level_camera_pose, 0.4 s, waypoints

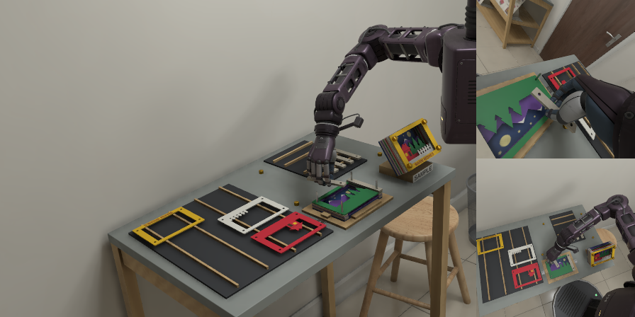R 156 756 1438, 5 100 -2, -47 1 -88, 12, tips 13 28 105, 18 52 106, 3 52 105, -10 50 103, -23 48 92. Base. Camera 834, -5 42 91, 99 11 0
R539689610505600498453501412012t500500500i500500500m500500500r500500500l500500500 B500500500

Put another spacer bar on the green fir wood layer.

R539687589505600498459500409000t498511497i499493498m500498500r499498500
